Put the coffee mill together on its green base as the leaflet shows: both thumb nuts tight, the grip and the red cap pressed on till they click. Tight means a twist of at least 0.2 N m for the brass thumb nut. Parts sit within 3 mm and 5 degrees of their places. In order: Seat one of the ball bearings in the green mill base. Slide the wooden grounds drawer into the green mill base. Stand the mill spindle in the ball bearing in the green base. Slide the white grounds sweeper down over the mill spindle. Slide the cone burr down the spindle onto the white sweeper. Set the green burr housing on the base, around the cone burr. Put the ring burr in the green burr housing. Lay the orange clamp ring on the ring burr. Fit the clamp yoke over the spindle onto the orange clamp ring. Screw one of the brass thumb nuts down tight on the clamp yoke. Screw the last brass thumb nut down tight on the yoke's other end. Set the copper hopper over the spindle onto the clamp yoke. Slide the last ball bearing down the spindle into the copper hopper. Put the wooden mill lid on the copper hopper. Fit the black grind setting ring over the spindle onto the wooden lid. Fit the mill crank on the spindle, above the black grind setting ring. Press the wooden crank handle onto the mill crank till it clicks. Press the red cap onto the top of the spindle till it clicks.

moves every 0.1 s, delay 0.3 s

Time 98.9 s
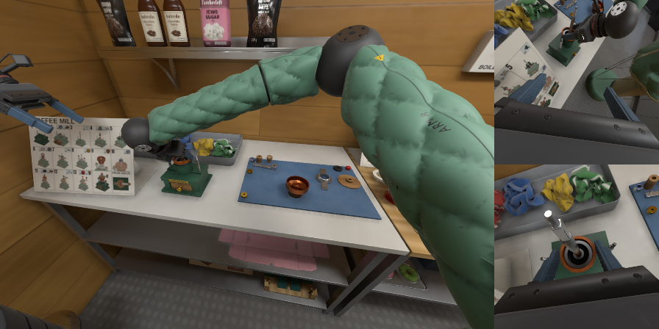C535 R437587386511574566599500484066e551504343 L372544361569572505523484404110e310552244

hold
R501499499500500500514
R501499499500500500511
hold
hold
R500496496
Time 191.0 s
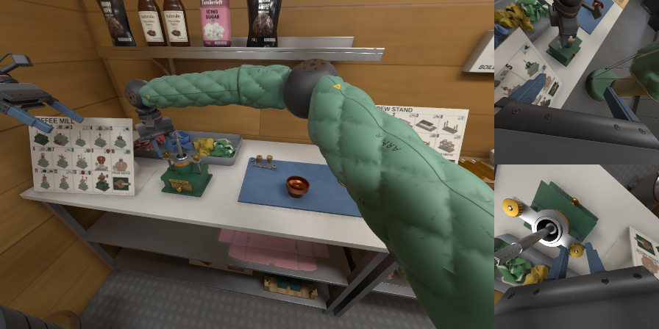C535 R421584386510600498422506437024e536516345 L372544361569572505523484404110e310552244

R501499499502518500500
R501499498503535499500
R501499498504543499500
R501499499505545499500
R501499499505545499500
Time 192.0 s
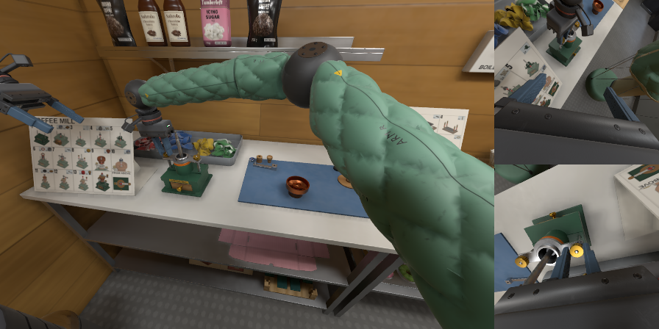C535 R421584386509600499408509537025e534508342 L372544361569572505523484404110e310552244

hold
hold
R502498498500507499500
R502498498501513499500
R502498498500510499500
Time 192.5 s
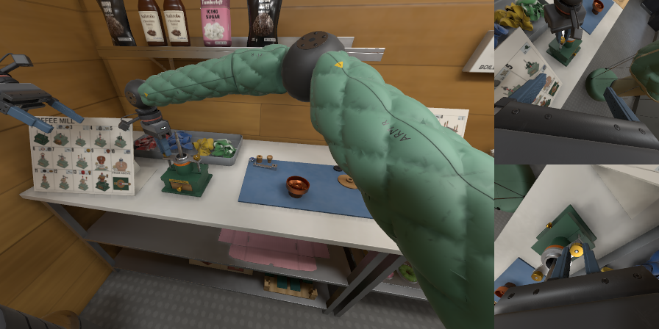C535 R421584386509600499419508559023e534506341 L372544361569572505523484404110e310552244

hold
hold
R502499498501509499500
R502499498501516499500
R502498499501513499500
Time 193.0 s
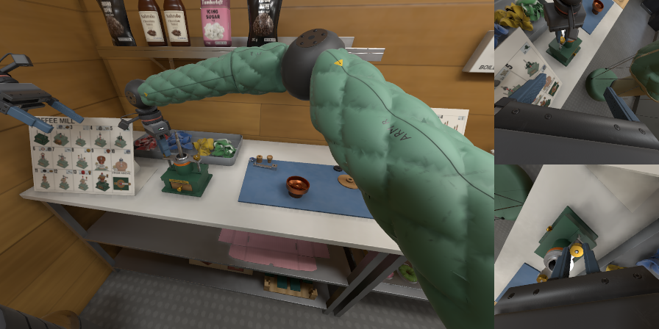C535 R421584386509600499427507568024e534505340 L372544361569572505523484404110e310552244

hold
hold
R502498498500501499515
R502498498500501499510
hold
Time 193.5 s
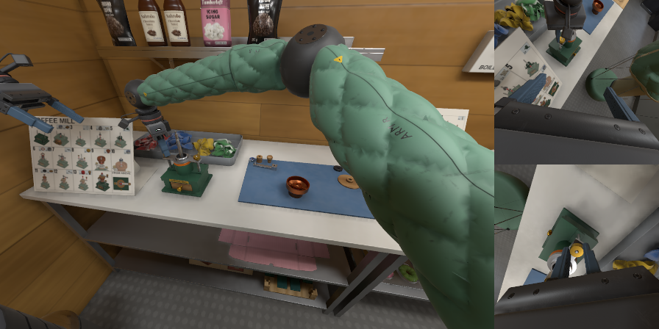C535 R421584386509600499438506578024e533504340 L372544361569572505523484404110e310552244

R502498499
hold
hold
hold
R500492499
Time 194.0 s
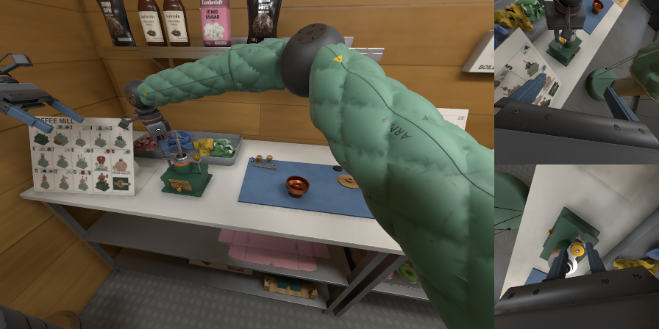C535 R422584386510600499439507579034e532503339 L372544361569572505523484404110e310552244

R500484499
R502470499500499500500
R504459498500498500500
R507451498500498501500
R511448497500497500500
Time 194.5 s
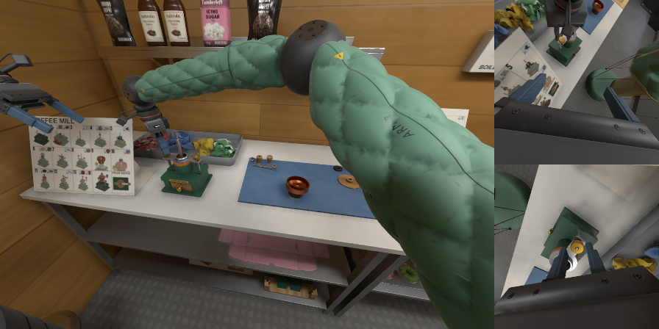C535 R421577386510599499438507578034e533501338 L372545361569572505523484404110e310552244

R520453497500494500500
R529463495500490501500
R541475494500487501500
R549487493500484501500
R551500492499483501500
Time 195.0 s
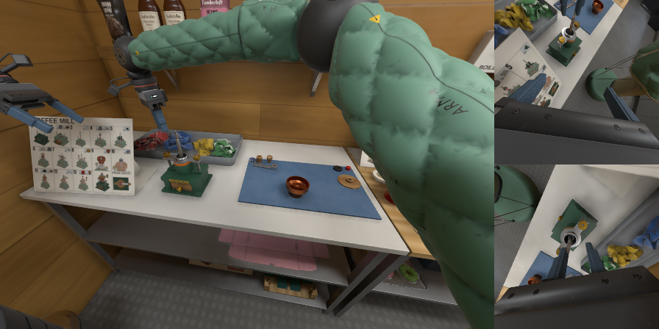C535 R430554385509600500431506572034e542490335 L372544361569572505523484404110e310552244

R551509492499483501500
R549517491499484501500e544509504
R549520492500484501540e545511503
R550521492500484500540
R549520492499484500540
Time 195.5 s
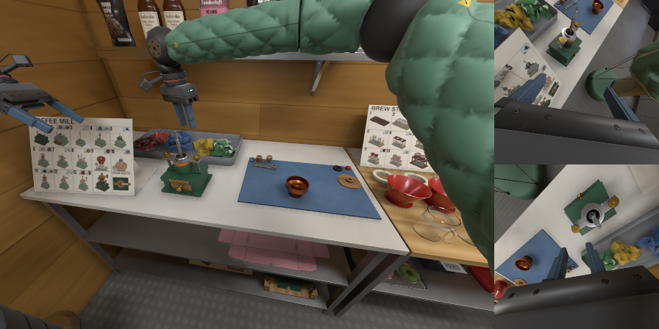C535 R458557382506600502411505545034e570488336 L372544361569572505523484404110e310552244

R549521492499484501540
R549522492499484501533
R549521492499484501500
R549521492499484501500
R548521492499485501500
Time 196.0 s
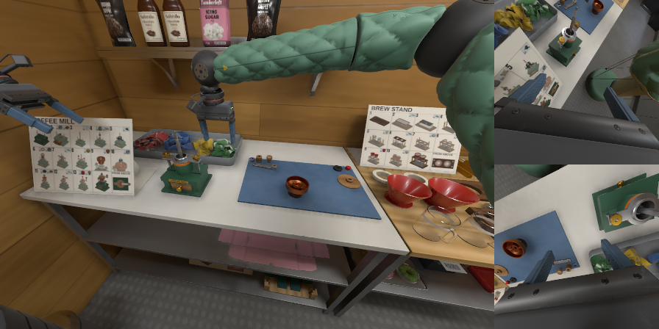C535 R481567379504600503402504520104e597496335 L371544361569572505523484404110e309552244

R548521492499485500500e540519491
R550521491499484500500e541519488
R549520491500484501500e539521487
R549522492499484501500e540523485
R548521492499484500500
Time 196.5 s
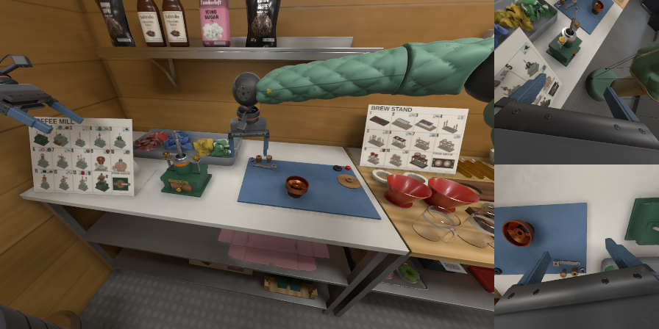C535 R507580376502600502401502490104e623506330 L371545361569572505523484404110e309552243

R549522492499484500500
R550521492499484500500
R549521492499484500500
R546519492499486500500e531519479
R534514494499489500500e521514485
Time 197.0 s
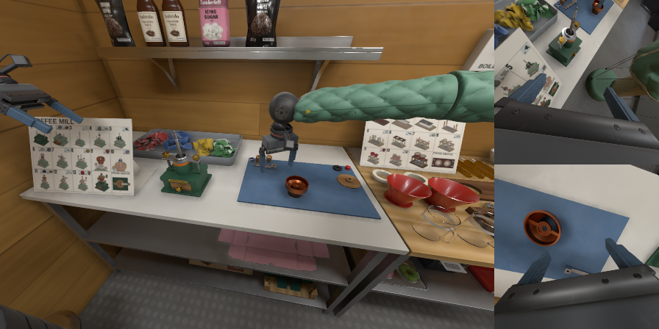C535 R535593372501600501409501458104e646517319 L371544361569572505523484404110e309552244

R523509496500493500500e513509490
R511504497500496500500
R506501498
hold
hold
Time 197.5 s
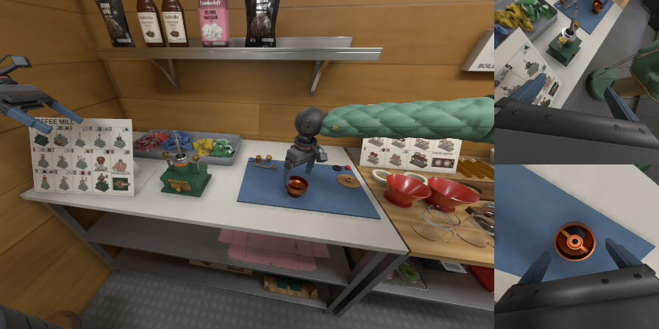C535 R548599370500600500416500445104e657523310 L371544361569572505523484404110e309552244

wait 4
R500499499
hold
hold
hold
R500504500
R499510500
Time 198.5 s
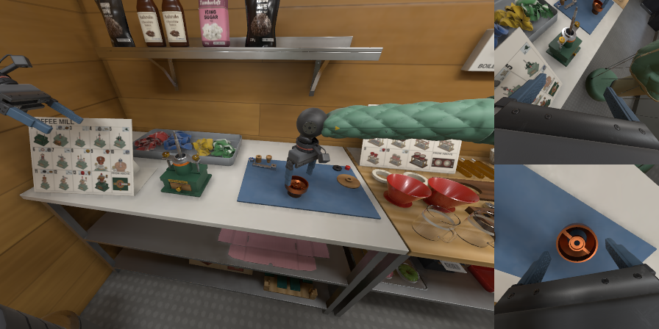C535 R548599370500600500416500445104e658523310 L371544361569572505523484404110e309552244

R499515500
R499517499
R500513498
R501506499
R501501499
hold
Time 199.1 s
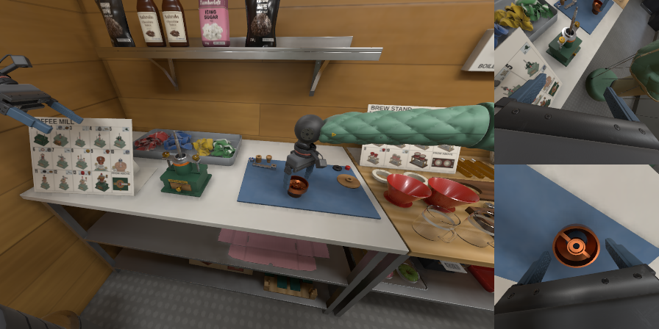C535 R548606370500600500416500445104e657527312 L371544361569572505523484404110e309552244

hold
R500499499500500500472
hold
hold
hold
